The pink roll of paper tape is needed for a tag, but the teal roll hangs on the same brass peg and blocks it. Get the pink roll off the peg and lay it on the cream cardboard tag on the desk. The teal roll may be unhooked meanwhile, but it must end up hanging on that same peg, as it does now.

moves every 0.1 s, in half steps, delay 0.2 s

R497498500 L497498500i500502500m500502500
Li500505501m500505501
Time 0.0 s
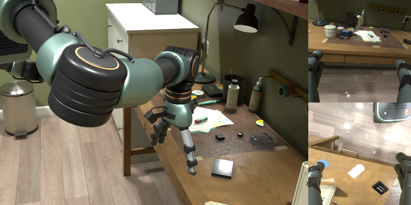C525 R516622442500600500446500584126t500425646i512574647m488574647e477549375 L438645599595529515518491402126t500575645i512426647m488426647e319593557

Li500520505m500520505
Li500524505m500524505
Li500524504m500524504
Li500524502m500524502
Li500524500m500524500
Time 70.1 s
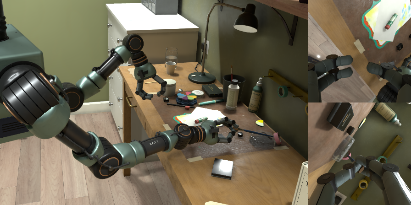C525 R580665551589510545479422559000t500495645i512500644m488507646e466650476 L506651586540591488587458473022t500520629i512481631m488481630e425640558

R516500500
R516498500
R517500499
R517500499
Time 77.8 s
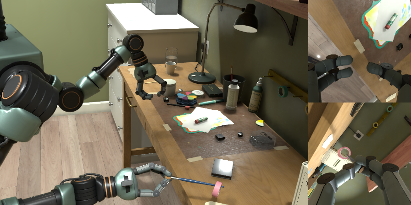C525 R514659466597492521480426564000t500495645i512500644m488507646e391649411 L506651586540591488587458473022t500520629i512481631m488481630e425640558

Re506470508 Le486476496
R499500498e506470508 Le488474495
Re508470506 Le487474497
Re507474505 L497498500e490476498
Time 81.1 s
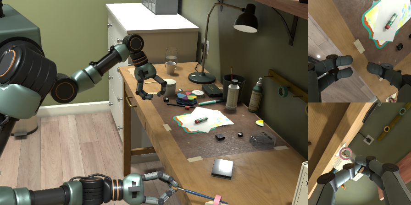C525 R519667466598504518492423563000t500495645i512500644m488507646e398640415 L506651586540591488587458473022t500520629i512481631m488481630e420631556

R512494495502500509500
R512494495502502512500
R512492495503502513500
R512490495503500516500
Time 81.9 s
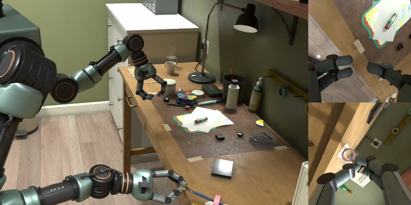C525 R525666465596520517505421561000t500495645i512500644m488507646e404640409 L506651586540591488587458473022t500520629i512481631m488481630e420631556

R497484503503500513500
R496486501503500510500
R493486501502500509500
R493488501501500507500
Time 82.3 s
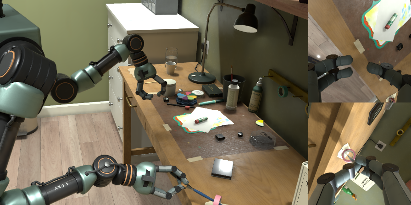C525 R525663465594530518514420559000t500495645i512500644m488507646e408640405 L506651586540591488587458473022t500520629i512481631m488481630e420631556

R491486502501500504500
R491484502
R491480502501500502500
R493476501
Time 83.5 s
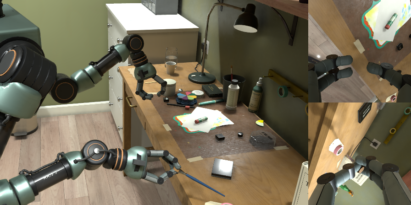C525 R518650467594528518512420559000t500495645i512500644m488507646e400638408 L506651586540591488587458473022t500520629i512481631m488481630e420631556

hold
hold
R498500501
R503500516500494497500
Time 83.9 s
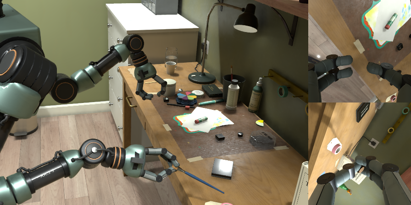C525 R518650467595527518511420559000t500495645i512500644m488506646e397638411 L506651586540591488587458473022t500520629i512481631m488481630e420631556

R509500536501488494500
R514502561502478493500
R518502578502472490500
R520502590502468490500
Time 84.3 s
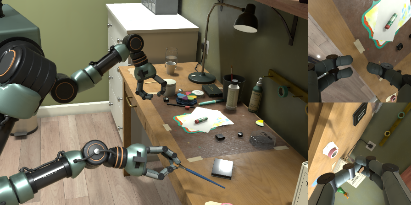C525 R519650472594524523506420560000t500495645i512500644m488506646e398639413 L506651586540591488587458473022t500520629i512481631m488481630e420631556

R517504590502468490500
R512504586502468490500
R508504582502470490500
R504502574502470490500
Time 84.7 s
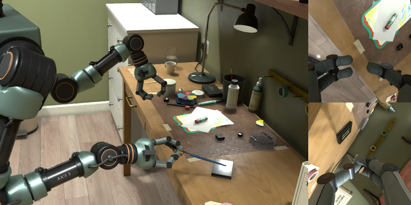C525 R523651491588518543488419558000t500495645i512500644m488506646e403644422 L506651586540591488587458473022t500520629i512481631m488481630e420631556

R502502568502472490500
R500504565501472492500
R498504564501474492500
R495504566501472492500
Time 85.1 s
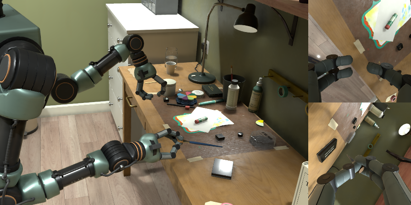C525 R524652506579511560472420552000t500495645i512500644m488506646e409648429 L506651586540591488587458473022t500520629i512481631m488481630e420631556

R492506569502470490500
R491506570502468490500
R489508571503468487500
R487506568501468489500
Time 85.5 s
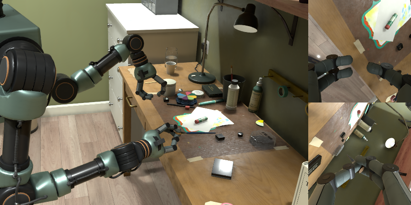C525 R523653521566506575457421544000t500495645i512500644m488506646e415650435 L506651586540591488587458473022t500520629i512481631m488481630e420631556

R484508565502468490500
R480508563502466490500
R479510559504466489500
R478510555503468487500
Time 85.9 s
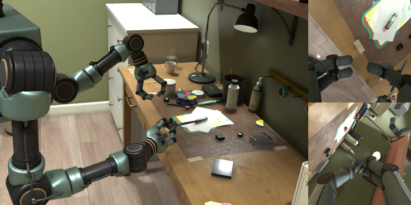C525 R520655535548500588443424532000t500495645i512500644m488506646e423651441 L506651586540591488587458473022t500520629i512481631m488481630e420631556

R477514550501468489500
R474516550501468489500
R476516546502468490500
R473516543502468490500
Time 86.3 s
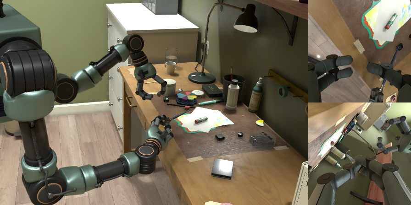C525 R515658547527495596431429516000t500495645i512500644m488506646e432651447 L506651586540591488587458473022t500520629i512481631m488481630e420631556

R475516539500468490500
R476518540500470490500
R490516545501478492500 L505502496499502506500
R504514549502486496500 L515506493502502512500
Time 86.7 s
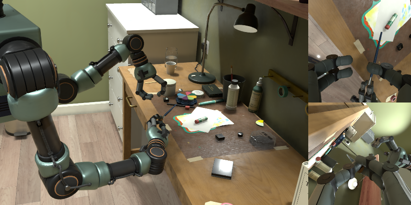C525 R509661556504493600425434499000t500495645i512500644m488506646e441650453 L506651586540591488587458473022t500520629i512481631m488481630e420631556

R513508541500492497500 L527510488504502520500
R511504529 L531514484506502526500
R506500513 L528512484505502525500
L521508488503502519500
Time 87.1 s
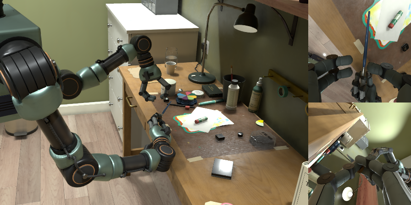C525 R510664565494492599423437490000t500495645i512500644m488506646e451646461 L510653584530595489590468471022t500520629i512481631m488481630e424626556

R499498498 L509502492
L500500497503500503500
L497500500
hold
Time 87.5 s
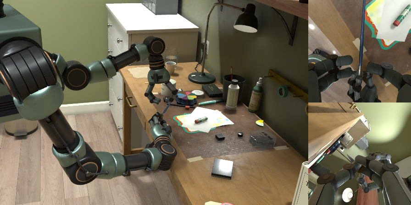C525 R511665567494492600423437491000t500495645i512500644m488506646e452645463 L514655582519598490593479470022t500520629i512481631m488481630e432618556

hold
L502508499
L505522496
R497498500 L509536495
L511540494
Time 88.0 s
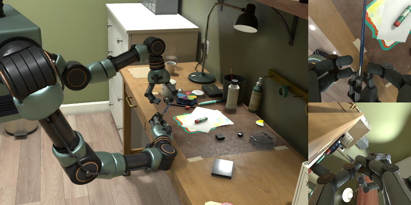C525 R511665566494492600423437491000t500495645i512500644m488506646e453645463 L514656582519598491593479470022t500520629i512481631m488481630e432618556

L509534495
L505522496
hold
L497502500
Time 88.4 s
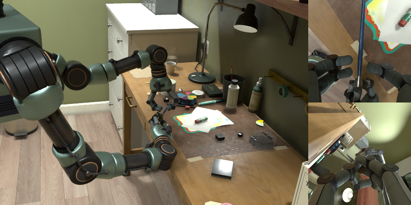C525 R511665567494492600423437491000t500495645i512500644m488506646e452645463 L516664581519598491593479470022t500520629i512481631m488481630e432617556

L497498500
hold
Lt500496500i500503500m500503500
Lt500495500i500505500m500505500
Lt500495500i500505500
Li500505500m500505500
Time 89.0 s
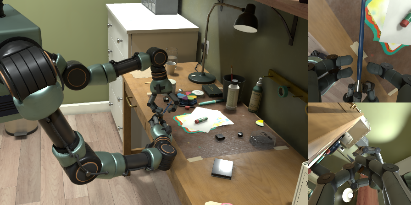C525 R511665567494492600423437491000t500495645i512500644m488506646e452645463 L516665581519598491593479470021t500519629i512481631m488482630e432617556

Lt500497500i500505500m500505500
Lt500497500i500505500m500505500
Lt500497500i500505500m500505500
Lt500496500i500505500m500505500
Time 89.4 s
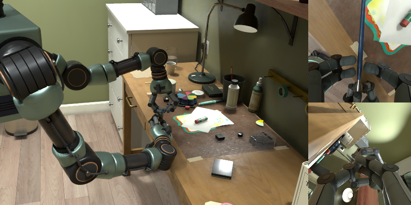C525 R511665567494492600423437491000t500495645i512500644m488506646e452645463 L516665581519598491593479470010t500514630i512487631m488488630e432617556

Lt500501500i500505500m500499500
Lt500500499i500501499m500501499
Lt500497497i500501498m500502498
Li500501498
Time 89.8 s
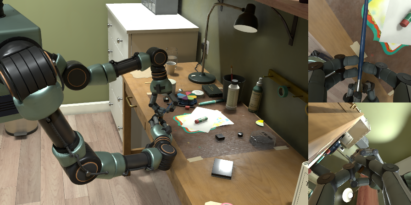C525 R511665567494492600423437491000t500495645i512500644m488506646e452645463 L516665581519598491593479470004t500512630i512492631m488491631e432617556

Li500502499m500503499
Lt500497499
hold
hold
Rt500508497i500495498m500488494
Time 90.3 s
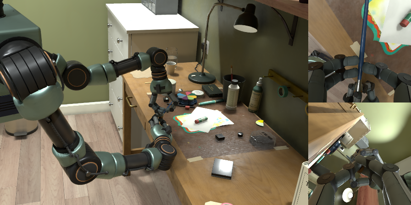C525 R511665567494492600423437491000t500495645i512500644m488506646e452645463 L516665581519598491593479470003t500512629i512492631m488491630e432617556

Rt500501500i500499500m500499500
Rt500499500i500501500m500501500
Rt500498500i500502500m500502500
Rt500496499i500504499m500503499
Rt500492499i500509500m500507499
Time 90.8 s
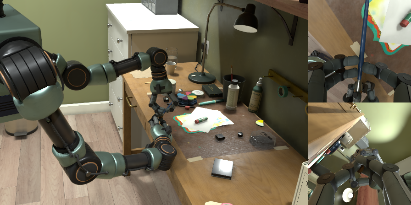C525 R511665567494492600423437491000t500493645i512501644m488508647e452645463 L516665581519598491593479470003t500512629i512492631m488491630e432617556

Rt500488500i500512502m500510500
Rt500491501i500511503m500507501
Rt500496501i500508502m500503501
hold
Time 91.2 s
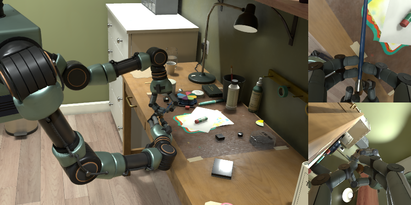C525 R511665567494492600423437491009t500485645i512509644m488515646e452645463 L516665581519598491593479470003t500512629i512492631m488491630e432617556

hold
hold
Ri500501500
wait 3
R498498494 L499498506
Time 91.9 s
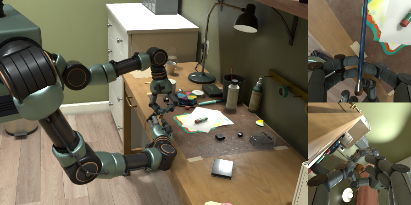C525 R511665567494492600423437491019t500481646i512517646m488518647e452645463 L516665581519598491593479470003t500512629i512492631m488491630e432617556

R494498484 L503496516502498499500
R491498471 L506494532502496499500
R487498462 L507494543502492499500
R480496457 L501492554502488499500
R469494456 L487492566503484500500
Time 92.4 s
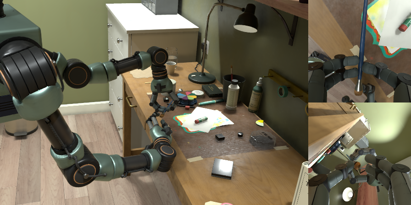C525 R510665564494493600423437491019t500481646i512517646m488518647e451647461 L517665585519598492593479471003t500512629i512492631m488491630e433616558

R459494454 L472490575501482502500
R453494453 L459490586501478502500
R458494459501500502500 L452488589500476500500
R469494469 L450488591500474500500
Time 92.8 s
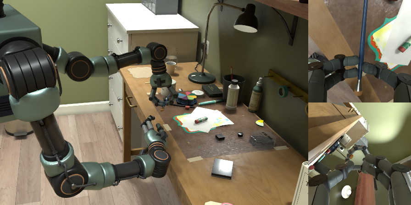C525 R504664554494493600423437491019t500481646i512517646m488518647e443650453 L516664598519598495596480480003t500512629i512492631m488491630e432612566

R479496478 L452488592501474502500
R488496489 L452488592501474502500
L452490589500476503500
L450488593500474503500
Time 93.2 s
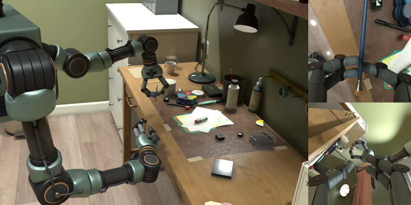C525 R498664548495492600423436491019t500481646i512517646m488518647e436651447 L506662617520598499598480498003t500512629i512492631m488491630e427612576

R500498500 L453488588501476502500
L455488584501476502500
L462490570501480502500
L471492550500486500500
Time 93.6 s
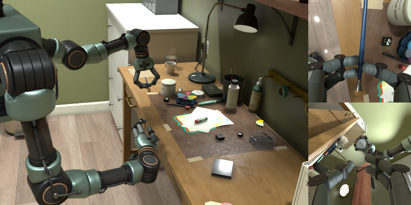C525 R497663547494492600423436491019t500481646i512517646m488518647e435651446 L496660636518598502597482515003t500512629i512492631m488491630e423608586

L482496525500492500500
L492496509
L497496500t500498499i500503498m500503498
hold
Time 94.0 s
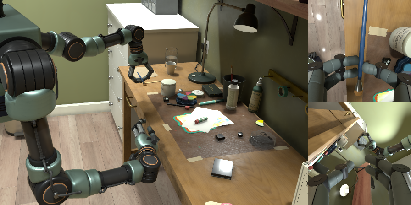C525 R497663548494492600423436491019t500481646i512517646m488518647e435651446 L490659648517598504595483526003t500512629i512492631m488491630e421602592

hold
hold
hold
L499498496t500498500
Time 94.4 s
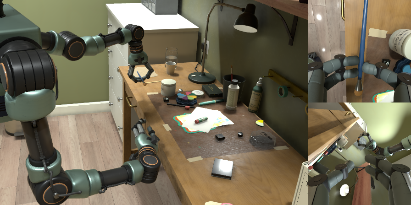C525 R497663547494492600423436491019t500481646i512517646m488518647e435651446 L490659648517598504595483526003t500512629i512492630m488492630e421602592

L498498494
hold
hold
hold
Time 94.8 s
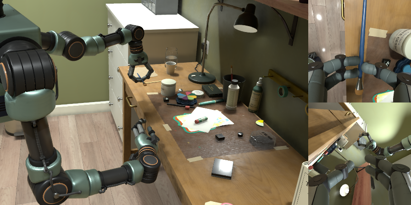C525 R497663547494492600423436491019t500481646i512517646m488518647e435651446 L490659648517598504595483526002t500511629i512493630m488493630e421602592

R499502498 L499500498i500503499m500502500
R499514498e501514502 L499512498e504506502
R499530498e501532502 L497528497e503526500
R499546498e503544500 L497546497e503540500
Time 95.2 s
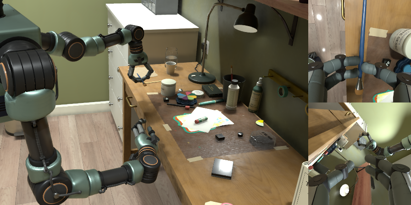C525 R497664547494492600423436491019t500481646i512517646m488518647e435651446 L490659648517598504595483526002t500511630i512493630m488492630e421602592

R499552498e504544502 L499552498e503538500
R499548498e504542502 L497548497e503538500
R499542498e504542502 L497540497e503538500
R499534498e501542502 L497534497e503536500
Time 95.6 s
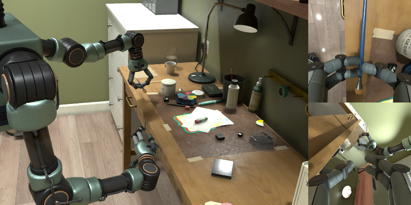C525 R497673547494492600423436491019t500481646i512517646m488518647e436659446 L490668648517599504595483526001t500511630i512493630m488493630e421609592

R499526498e500542500 L497524497e503536500
Re500526500 Le503520500
L499498498
hold
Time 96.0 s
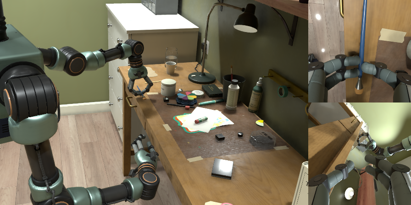C525 R497681547494492600423436491019t500481646i512517646m488518647e435668446 L490676648517599504595483526001t500511630i512493630m488493630e421618592

hold
hold
L497506497
L497512497
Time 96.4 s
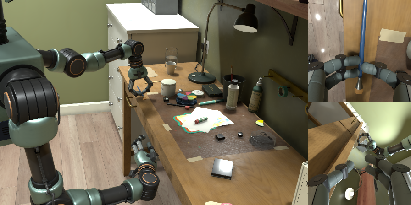C525 R497681547494492600423436491019t500481646i512517646m488518647e435668446 L490676648517598504595483526001t500511630i512493630m488493630e421619592

L497518497
L499518498
L499514498
L499508498
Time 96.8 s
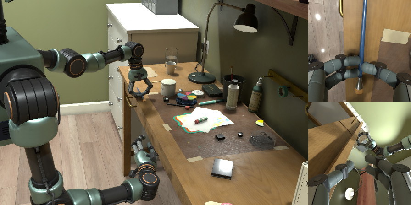C525 R497681547494492600423436491019t500481646i512517646m488518647e435668446 L490679648517598504595483526001t500511630i512493630m488493630e421619592

Lt500497499i500504498
L497500497
hold
hold
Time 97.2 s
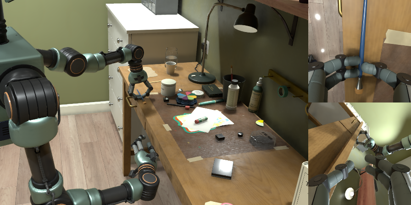C525 R497681547494492600423436491019t500481646i512517646m488518647e435668446 L490681648517598504595483526001t500511630i512493630m488493630e422618592

Lt500499500i500502499m500501500
Lt500501500i500500501m500500501
Lt500502500i500498500m500498500
Lt500503500i500497500m500497500
Lt500504500i500495500m500495500
Lt500507500i500489500m500489500
Li500486501m500487501
Li500487501m500487501
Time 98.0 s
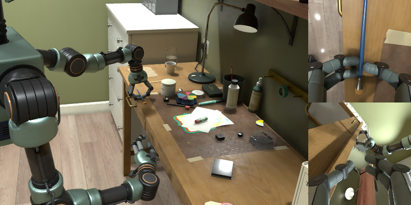C525 R497681547494492600423436491019t500481646i512517646m488518647e435668446 L490681648517598504595483526007t500515630i512491630m488490630e422618592

Li500490501m500490501
Li500493501m500493501
Li500495502
Lm500497502
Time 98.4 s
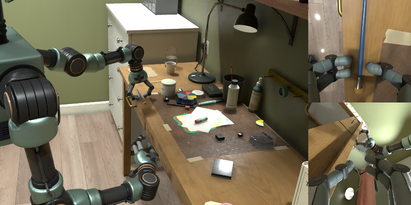C525 R497681547494492600423436491019t500481646i512517646m488518647e435668446 L491681648517598504595483526024t500520630i512479629m488479629e422618592

Li500498502m500498502
L496502498i500498502m500499502
Li500499502m500500502
Li500499502m500500502
L496498498i500500502m500501502
L497490500i500500502m500501502
L499478498i500501502
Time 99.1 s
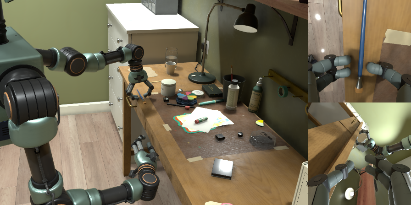C525 R497681547494492600423436491019t500481646i512517646m488518647e435668446 L490681648517599504595483526025t500520630i512478630m488478631e422618592

L499462498i500501500m500502500
L497454497504502499500i500502499m500502499
L495454497510506497500
L493466495516512494500i500502499m500501499
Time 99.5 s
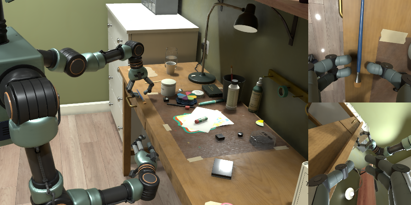C525 R497681547494492600423436491019t500481646i512517646m488518647e435668446 L490676648517598504595483526024t500520630i512479632m488480632e421618592

L492480496521516493500i500501499
L489494496524520491500
L489500496525520490500
L489500496528520490500
